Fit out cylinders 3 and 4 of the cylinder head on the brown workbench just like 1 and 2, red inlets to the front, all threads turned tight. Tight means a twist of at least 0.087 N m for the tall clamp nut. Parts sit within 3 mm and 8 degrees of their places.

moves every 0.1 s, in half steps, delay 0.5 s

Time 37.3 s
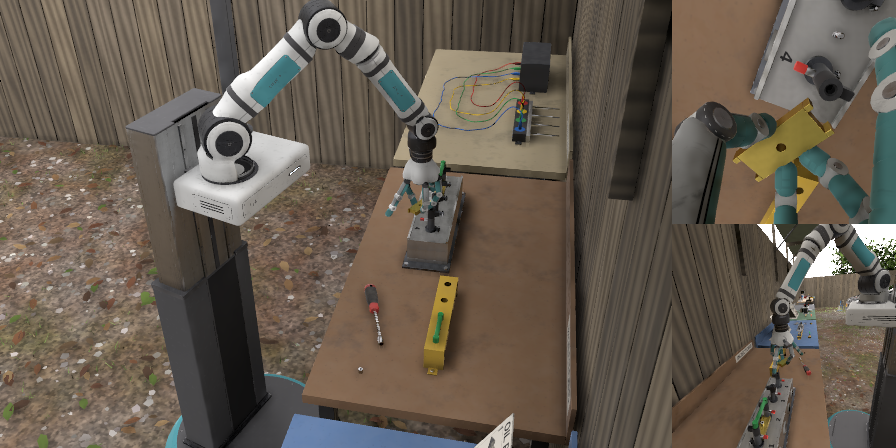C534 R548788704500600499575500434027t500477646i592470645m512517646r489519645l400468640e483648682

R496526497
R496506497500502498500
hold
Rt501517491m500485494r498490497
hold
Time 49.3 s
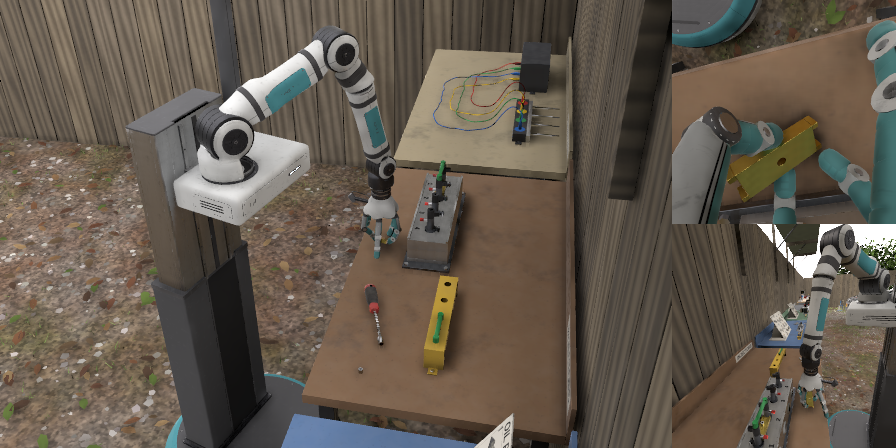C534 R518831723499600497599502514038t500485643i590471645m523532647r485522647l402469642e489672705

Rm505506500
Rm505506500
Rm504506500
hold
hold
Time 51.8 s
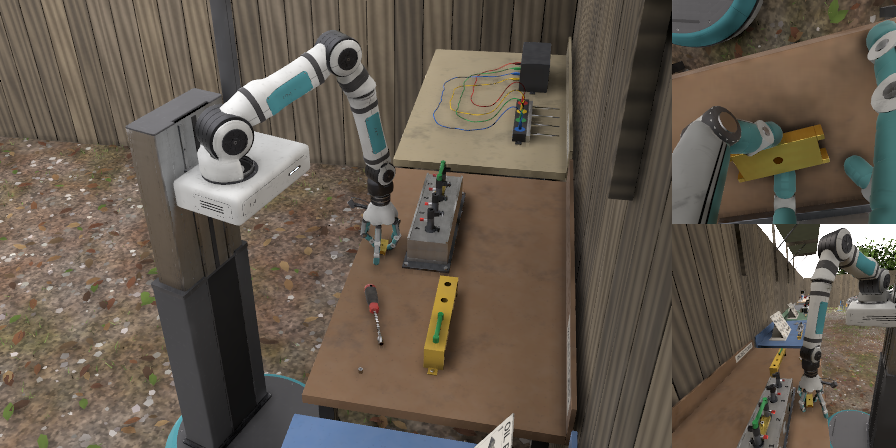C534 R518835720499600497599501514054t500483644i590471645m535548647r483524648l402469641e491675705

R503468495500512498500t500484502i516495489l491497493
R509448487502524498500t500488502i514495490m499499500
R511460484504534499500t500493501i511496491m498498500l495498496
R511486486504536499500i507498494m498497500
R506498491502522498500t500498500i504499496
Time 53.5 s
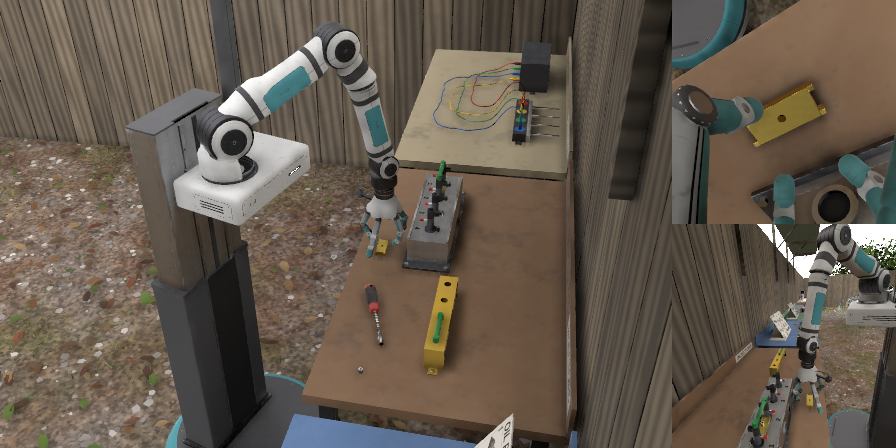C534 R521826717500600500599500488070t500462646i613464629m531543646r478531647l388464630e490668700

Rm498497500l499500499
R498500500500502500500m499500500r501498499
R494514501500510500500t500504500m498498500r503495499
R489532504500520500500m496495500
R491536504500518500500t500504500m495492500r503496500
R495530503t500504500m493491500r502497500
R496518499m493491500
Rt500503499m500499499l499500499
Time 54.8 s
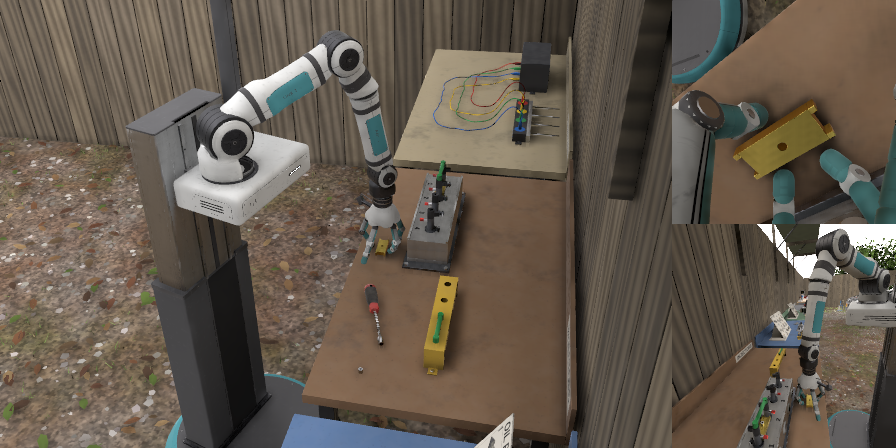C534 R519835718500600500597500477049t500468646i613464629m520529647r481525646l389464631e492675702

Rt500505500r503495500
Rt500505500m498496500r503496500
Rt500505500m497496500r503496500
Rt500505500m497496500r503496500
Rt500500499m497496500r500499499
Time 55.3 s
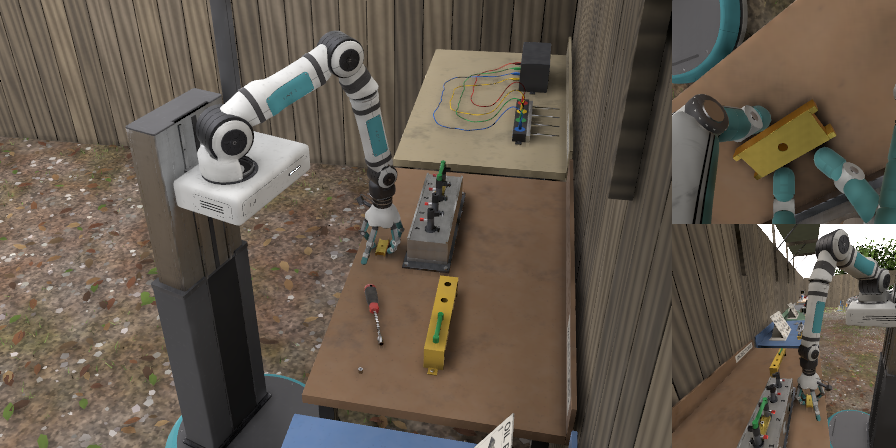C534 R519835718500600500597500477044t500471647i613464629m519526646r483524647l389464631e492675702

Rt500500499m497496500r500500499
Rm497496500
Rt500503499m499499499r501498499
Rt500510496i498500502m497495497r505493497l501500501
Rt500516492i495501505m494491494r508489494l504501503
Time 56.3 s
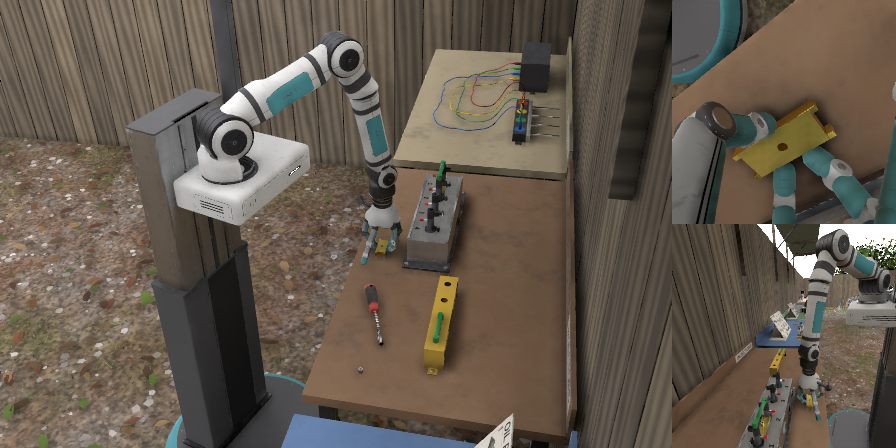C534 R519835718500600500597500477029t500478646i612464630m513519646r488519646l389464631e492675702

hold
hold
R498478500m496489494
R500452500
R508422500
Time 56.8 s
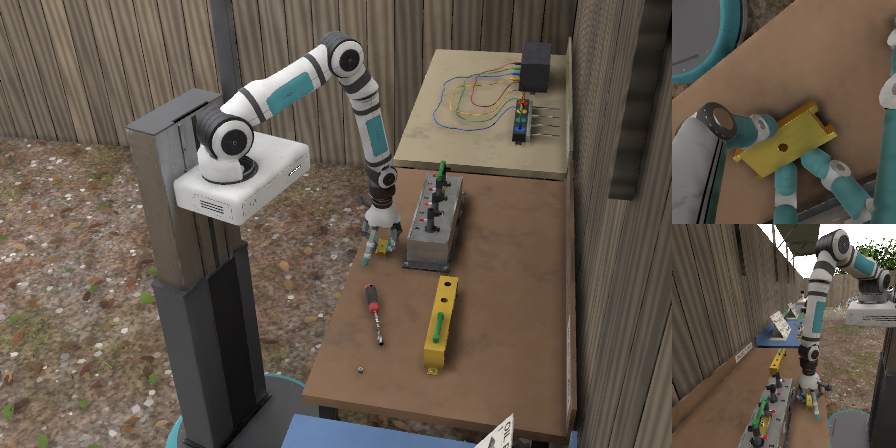C534 R519835718500600500597500477028t500478646i603466637m512519645r488519646l398466638e492675702

R516400499m497489495r505486493
R534394503
R550398504
R568408506
R580418506500502500500
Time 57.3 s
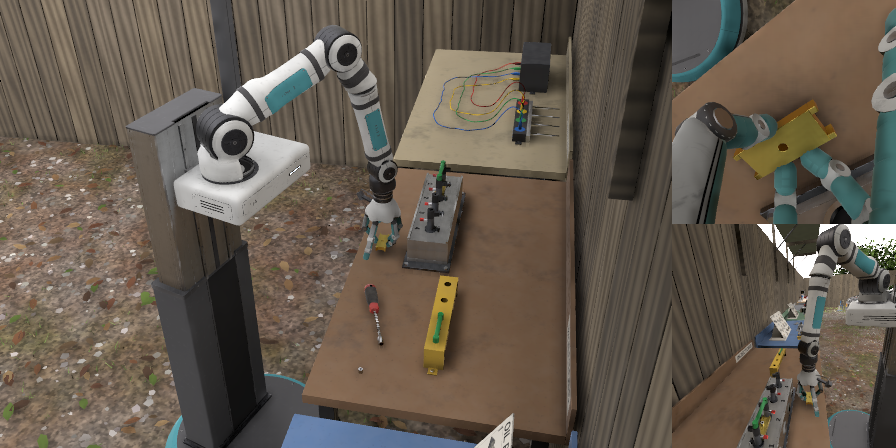C534 R520825718500600500597500477028t500478646i600467640m512518645r488519646l400467640e489667700

R586426508m498488495r504486493
R590430508
R584448507
R574470507500502500500
R548500504
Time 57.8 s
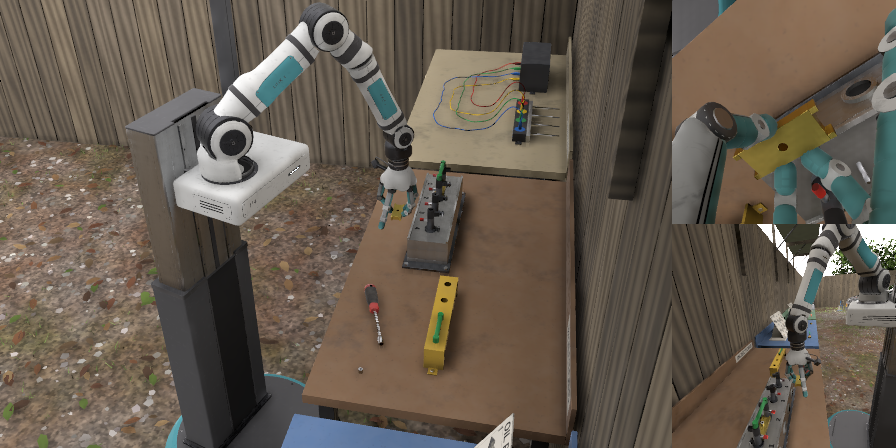C534 R536800719500600500597500476028t500478646i600467640m512518645r488518646l400467640e484653693

R516528499r503486493
R498528500
R496510501
hold
hold
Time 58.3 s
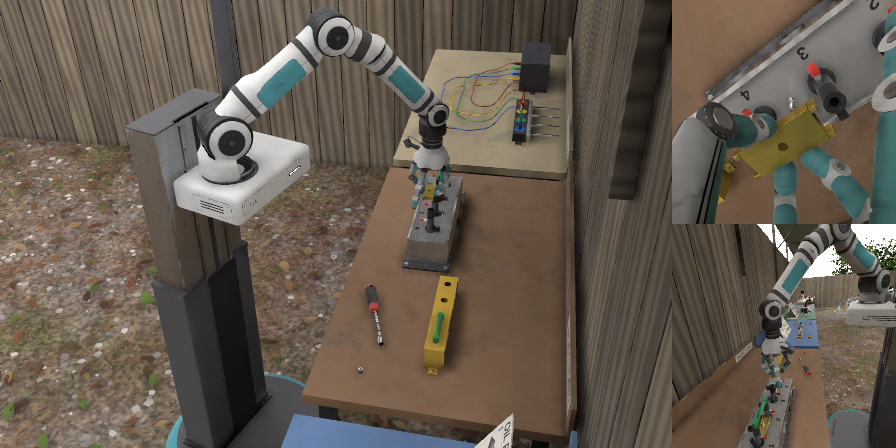C534 R557789721499600500597501475028t500478646i600467640m513518645r488518646l400467640e487656691

R498498498m499488495r502486494
R500500498500502500500
R502502500
R500502500
R498500500
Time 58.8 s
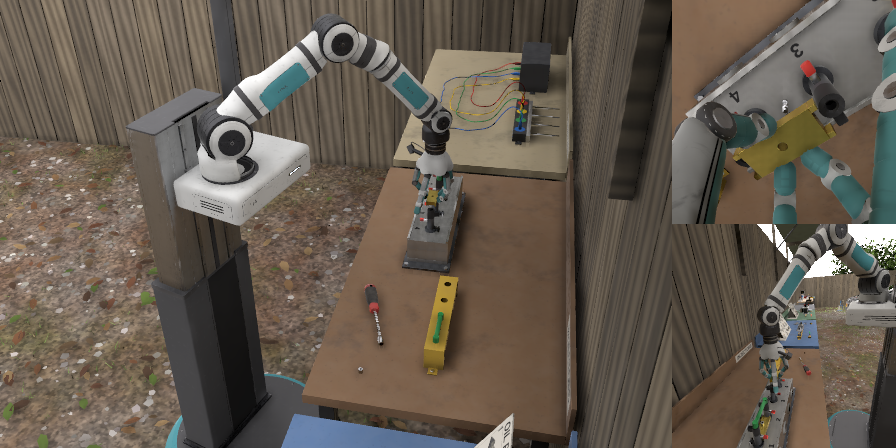C534 R557794721499600500597501475028t500477646i600467640m513518645r488518646l400467640e490660692

hold
Rr501485493
hold
hold
R496500499502502502500
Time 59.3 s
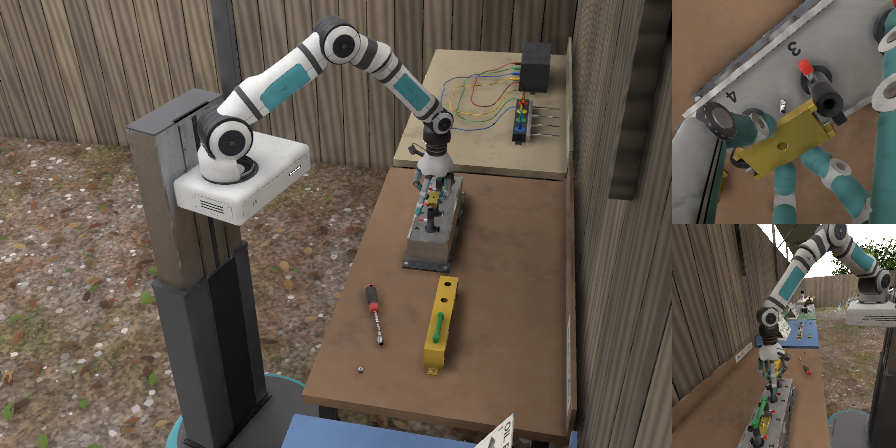C534 R558795721499600500597501474028t500477646i600467640m513517645r488518646l400467640e490661692

R496502499m500489496r502486494
R498504498
R498506500
R496508499
R496506499
hold
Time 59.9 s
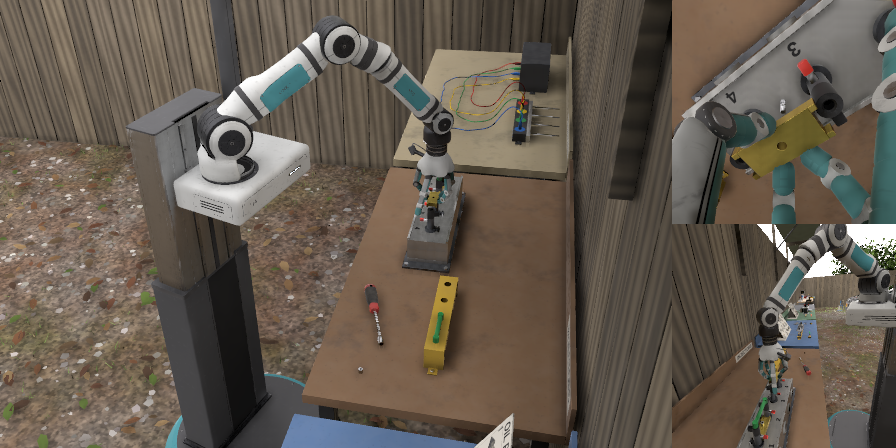C534 R558795721498600501596502474027t500477647i600467640m513517645r487517645l400467640e491662692

R498498500t500517491m501488495
hold
hold
R496514499
R496532499
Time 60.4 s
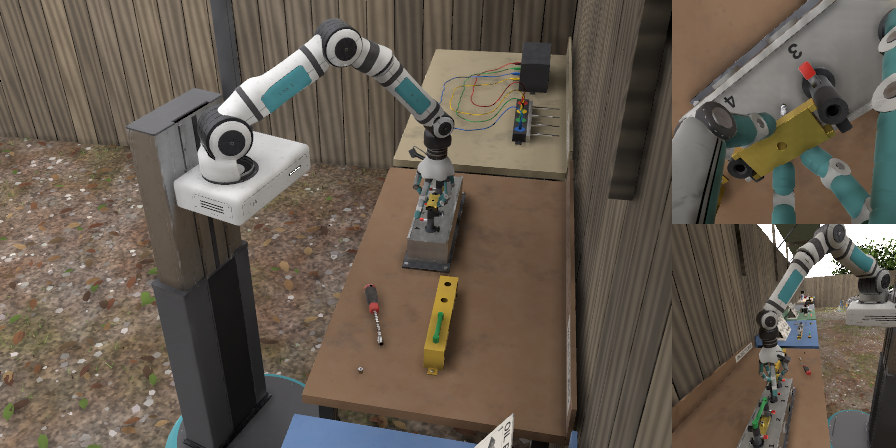C534 R558798721498600501596502474028t500477647i600467640m513517645r487517645l400467640e492663692

R498538500500498500500m501489496r501486494
R500530500
R498520498
R496514497
R496516499
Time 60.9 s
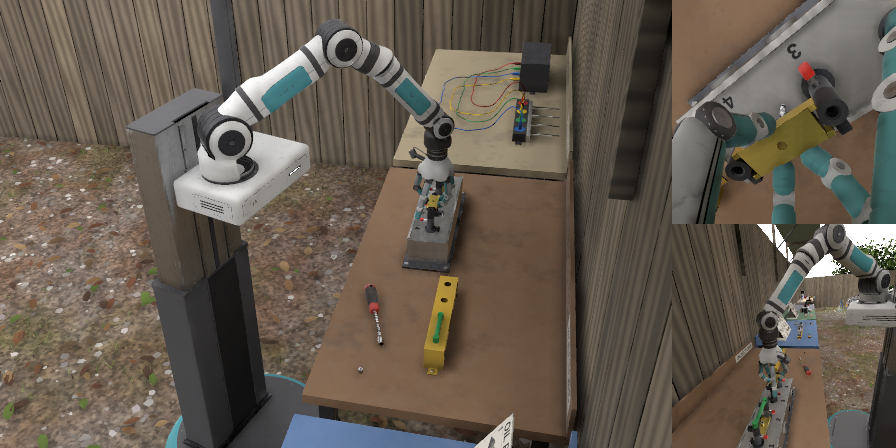C534 R558799721498600501596502474027t500476647i600467640m513517645r488517645l400467640e492664692

R496518499
R498516500
R498512500
hold
R496500499
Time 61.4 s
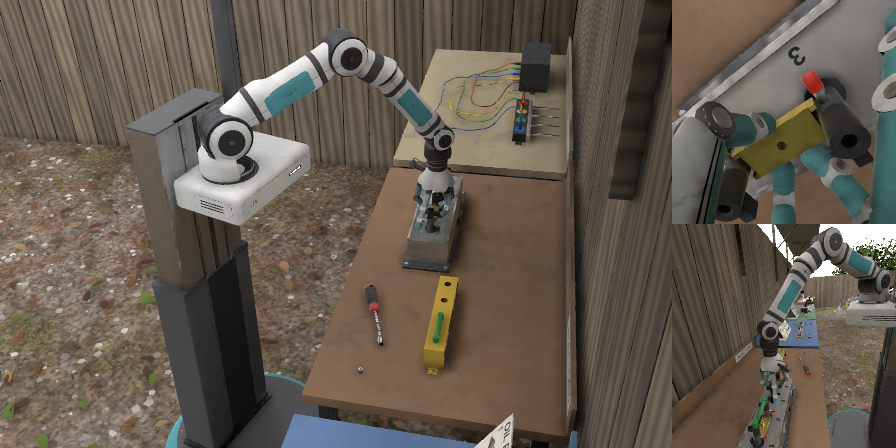C534 R558808721498600501597502474028t500476647i600467640m513517645r488517645l400467640e495671693

Rm502489496r500485494
hold
Rt500514493m501492497r500489496
Rt500505498m501497499r500496499
Rt500499500m500501500r500501500
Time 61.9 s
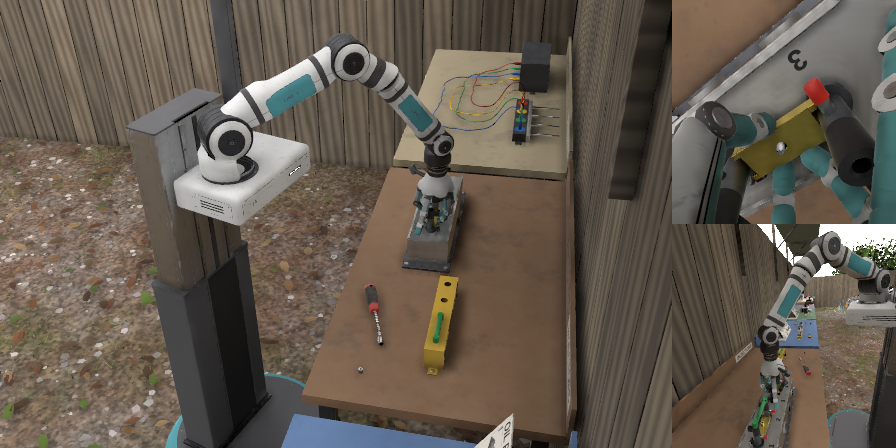C534 R559812721498600501597502474028t500477647i600467640m513517645r487517645l400467640e496673694

R496498499
Rt500499500m501501500r499501500
R496496499
R496494499t500498500m503502500r497502500
Rt500498499
R496490499
R498466500i504499497m501501500r499502500l496499497
R498438498i507498495m501502500l494498496
R493412493m501502501r499502501l489497491
R490398482i506498495l491497493
R476408450500504500500l492498493
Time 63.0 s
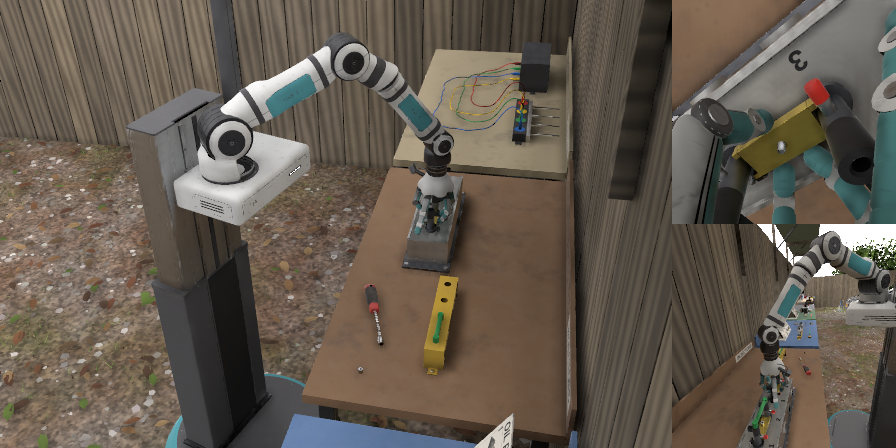C534 R558811721498600501597502474035t500473647i600467640m515520646r485520646l400467640e496673694

R462432417500506502500i504499497
R452464394500506502500l497499497
R450488386498506500500i504499497
R446498385498508500500i505498496
R446498385498508500500l496499496
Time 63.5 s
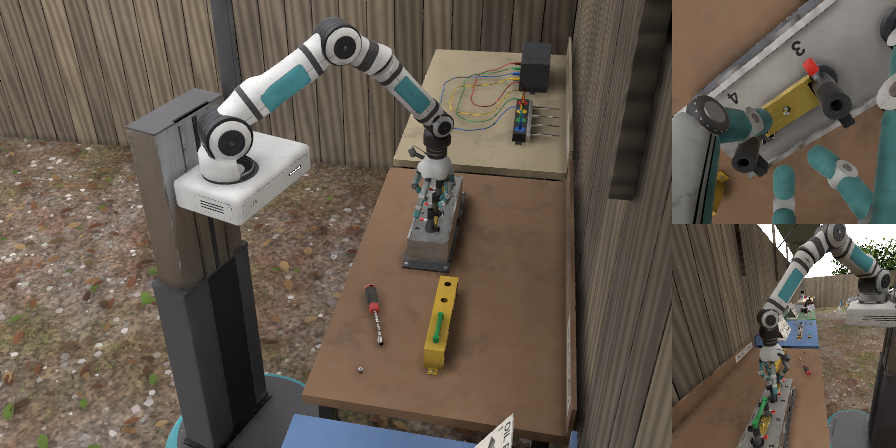C534 R558793719499600501597502475039t500472646i606466636m517522646r484522646l392465634e490660690

R447498383498506500500
R447498383500506500500
R447498383500506500500
R448498383498508500500
R448498385498508502500
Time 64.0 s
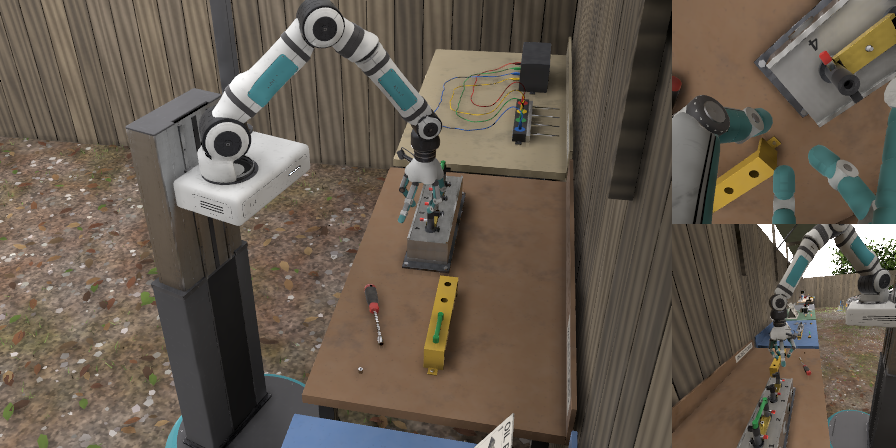C534 R546784692499600501595501468039t500472646i610465632m517522646r484522647l390464632e481644676

R446498385498506502500
R447498383498506500500
R447498383498508500500
R447500383498508500500
R448498383498506500500
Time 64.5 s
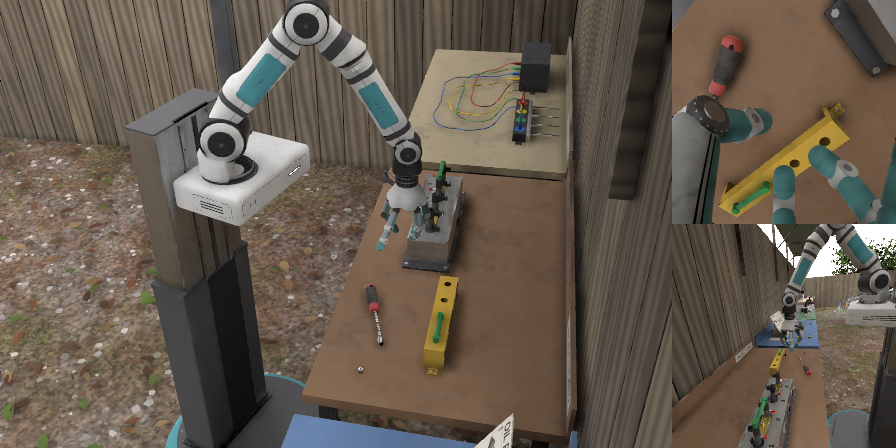C534 R531784660499600501593501462039t500472646i612463629m517522646r484522647l389464631e475637660

R448498383498506500500
R448500383498508500500
R448508383498508500500
R450522388498506502500
R458554406498504502500
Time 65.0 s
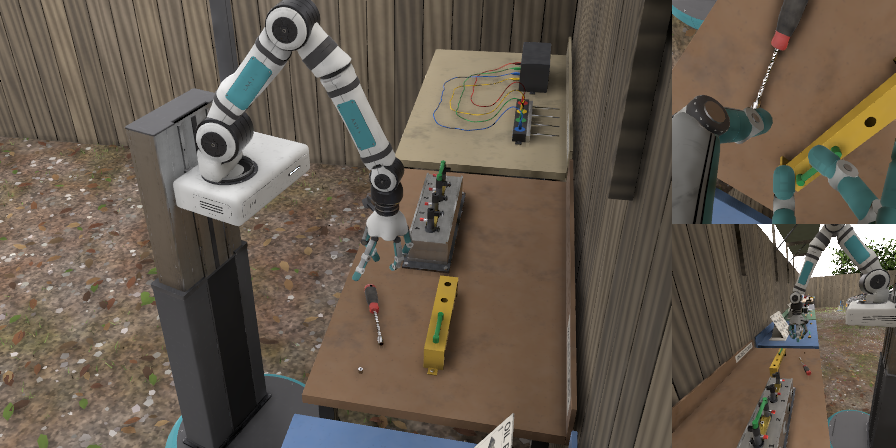C534 R517785628500600501590501456039t500472646i612463629m517522646r484522647l389464631e468634645

R469586430498504500500
R484602460
R493604484
R498598498
R500592502
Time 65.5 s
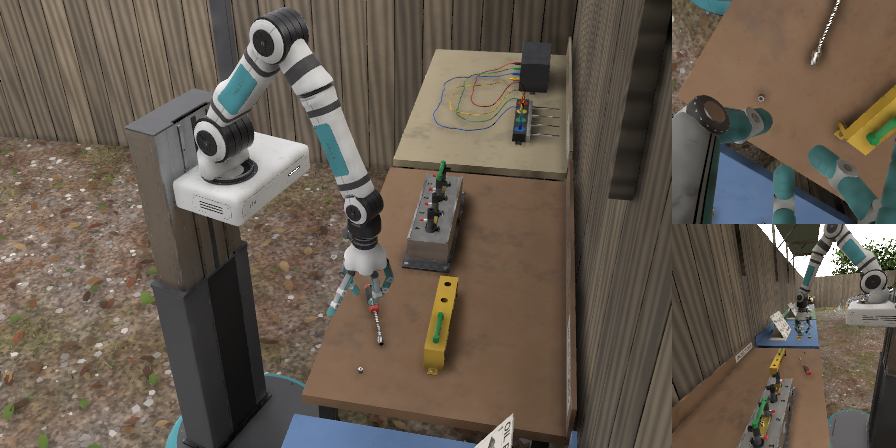C534 R503787597500600501587500451039t500472646i612463629m517522646r484522647l389464631e462636628

R500578502
R498560502
R498532502
hold
hold
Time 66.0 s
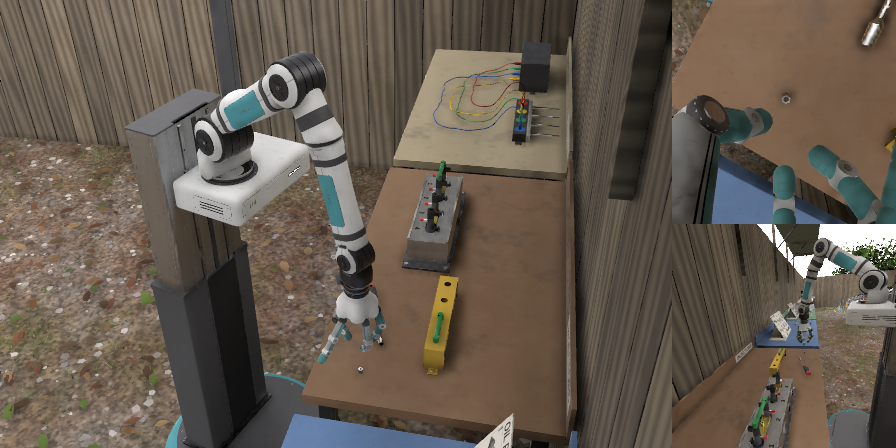C534 R499813586500600500586500449039t500472646i612463629m517522647r484522647l389464631e472655612

hold
R500506500500518500500t500501501m499499500r501498500l498499498
R500514500500534500500t500504501m497496500r503496500
R500524502500538500500
R500530502500534500500t500505500m497496500r503496500
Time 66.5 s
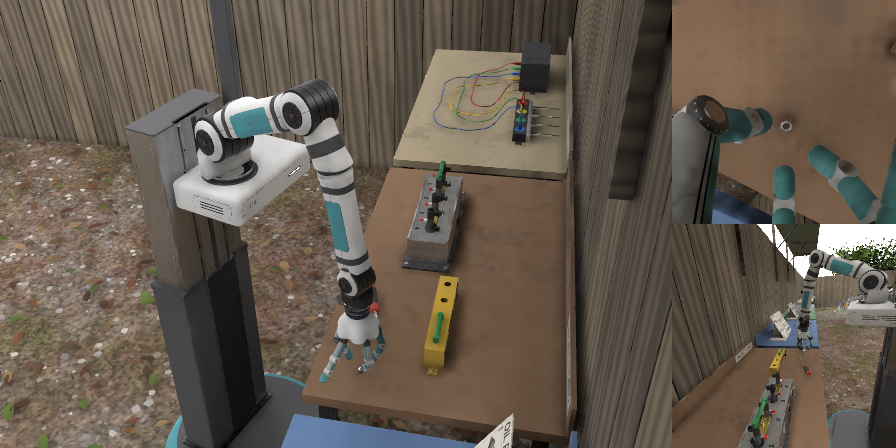C534 R499826586500600500586500449039t500472646i612463629m517522647r484522647l389464631e477666607

R498530500500520500500t500504498m498498499r502498499
R498522500t500507497i496501504m496496498r503495498l501500501
R498510502t500501500i501500500m499500500r501499500l499499498
Rt500503499i499500501m498498499r502497499l499500499
Rt500504498i497501502m498496498r503496498l502501502
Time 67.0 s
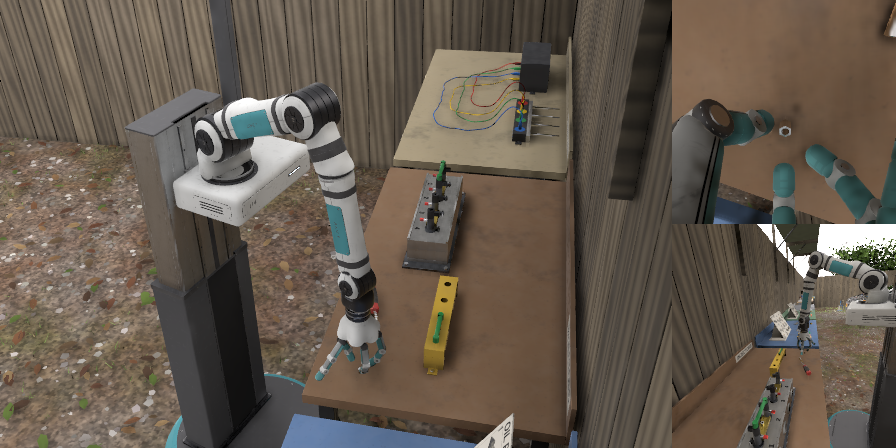C534 R499830587500600500574500433033t500475647i612463629m515520647r486520647l389464631e478669606

R498500500t500498501i502500498m501501501r499501501l497499497
Rt500498502i503499497m501501501r500501501
R498498500t500500503m499499502r501499502
Rt500503501r502497501
Rt500505500m497497500r503496500
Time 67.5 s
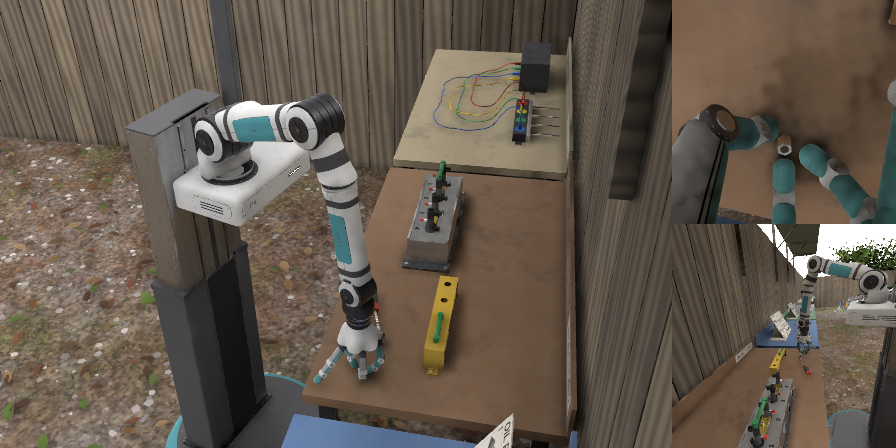C534 R499835587500600500568500427024t500480646i612464630m512517646r488516646l390464632e480674605

Rt500506500m497496500r503495500
Rt500506500m497496500r503495500
Rt500505500m497496500r503495500
Rt500506500m497495500r504495500
Rt500503500m497495500r505494501
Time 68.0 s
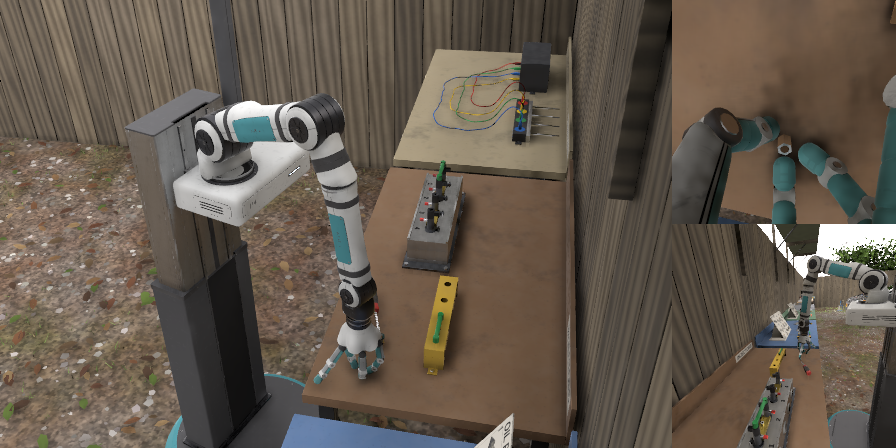C534 R499835587500600500568500427019t500482647i610464632m511515647r490514647l390464632e480674605

Rt500504498m498497498r503497498
Rt500507495i499500501m496495495r504496495l501500500
Ri496501503m496496495l503501503
Ri495502505l505502504
Rt500505497i495502504m496496497r503496497l504502503
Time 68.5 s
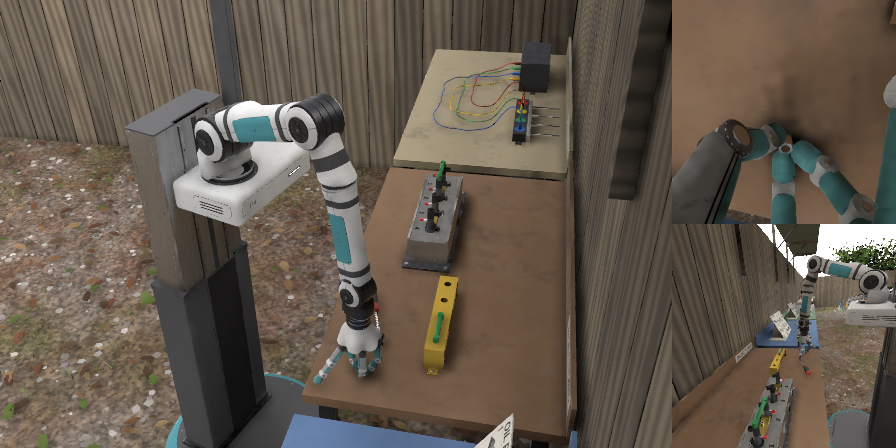C534 R499835587500600500568500427008t500488648i610464631m508511647r493509648l390464632e480674605

Ri494502505
Ri494502505l505502504
Rl506502504
R498496500i497501502
R498472500l502500501
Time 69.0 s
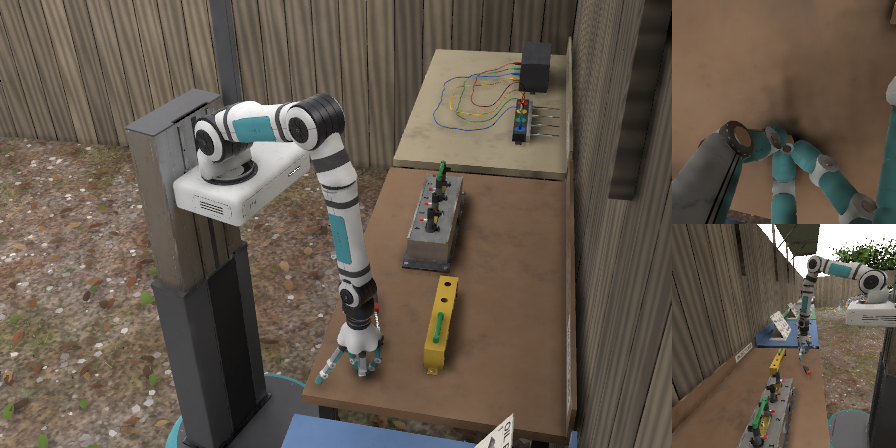C534 R499835587500600500568500427006t500490647i607465634m508510647r494508647l395466636e480674605

R498446500l502500501
R498422500l503501501
R498408502
R498402500
R498404500r503497497l502501501
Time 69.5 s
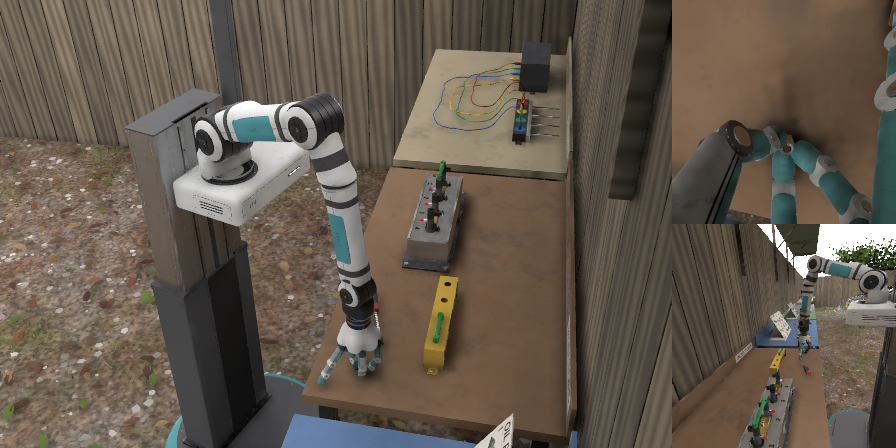C534 R499834587500600500568500427006t500490647i602467639m508510647r494508647l402468641e479671606

R498404500
R500402502
R504396511
R509394524500496500500
R520408553500492500500
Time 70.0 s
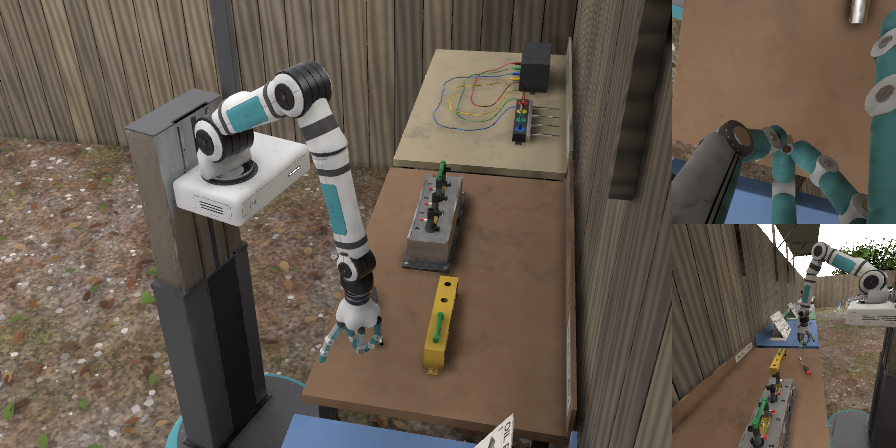C534 R499811587500600500568500427006t500490647i598468641m508510647r494508647l405469642e470651614

R531430580502490500500
R541460598502488500500
R545484609500488500500
R546496612500488500500
R546498612502486500500
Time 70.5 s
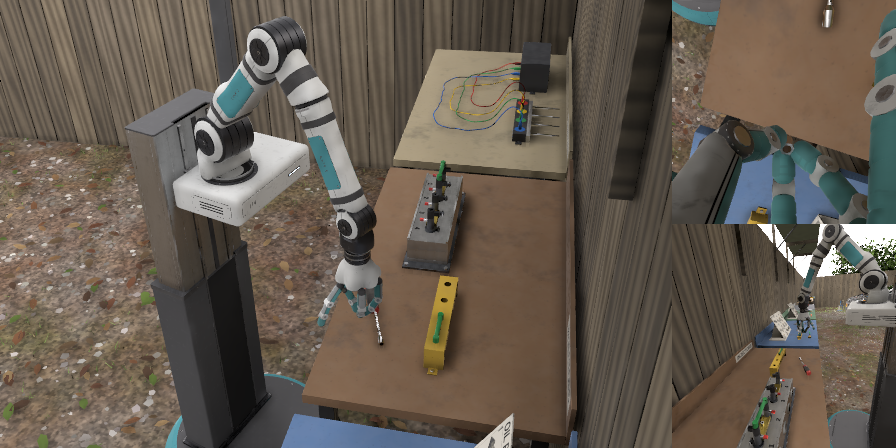C534 R501783590500600499570499428006t500490647i598468641m508511647r494508646l406470643e458633630

R545500611502486498500
R545500611502486498500
R545500611502486498500
R546500612502486498500
R546500612502486500500t501505497m495496497r503498499
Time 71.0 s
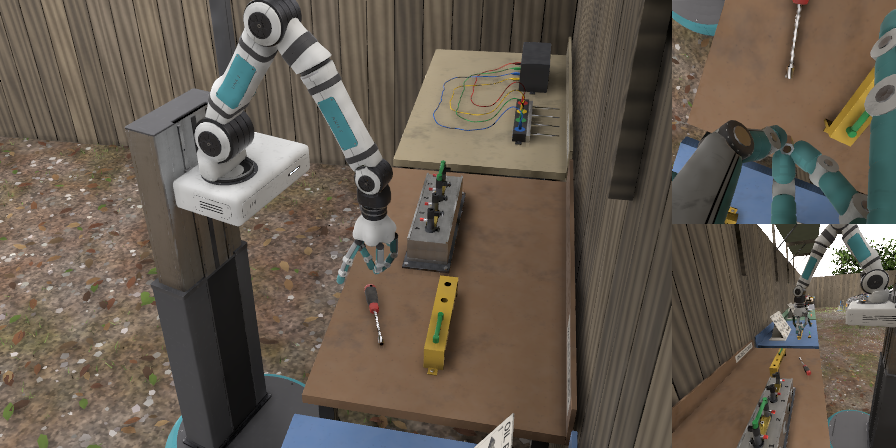C534 R512776616500600499576499436006t500490647i598468641m508511647r494508646l406470643e459630642

R546500612502486500500
R546500612502486498500
R545500611502486498500m496495497r504497498
R546498612500486498500
R546498612500486498500
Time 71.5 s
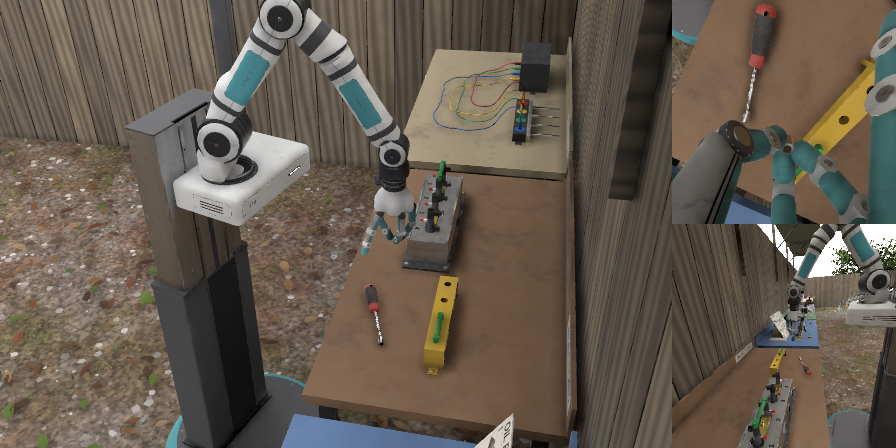C534 R526776650500600499585500447006t500490647i598468641m508511647r494508646l406470643e467631658

R545498611502486500500
R545498611502486500500
R545500611502486498500
R543504609502488498500
R539524598502488498500
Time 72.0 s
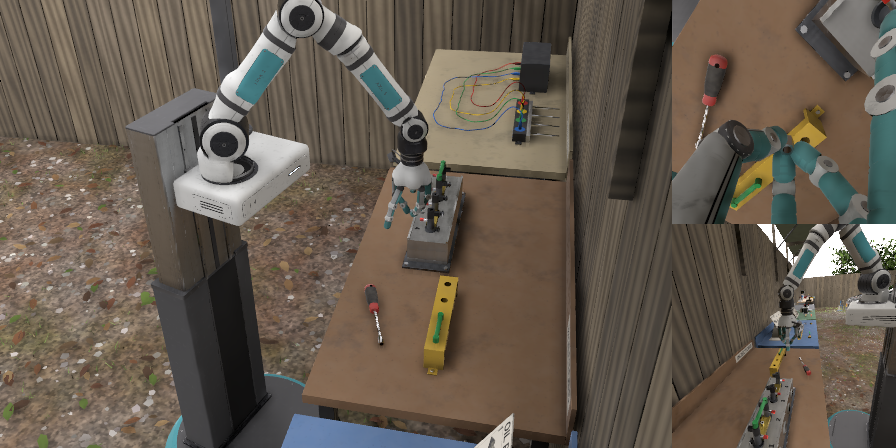C534 R540776681500600499591500459006t500490646i598468641m508511647r494508647l406470643e474637672

R534550585502490498500
R520564553500494500500
R508566520
R500558502502498498500
R496550497
